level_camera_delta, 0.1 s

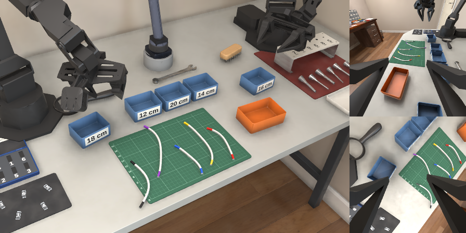R -129 598 751, 26 92 29, 95 -19 -25, 66. L 292 573 968, -66 37 -66, -67 11 73, 66. Camera 773, 3 66 75, 100 -5 0

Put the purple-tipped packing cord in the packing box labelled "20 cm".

R508507508492486501500 L500500500
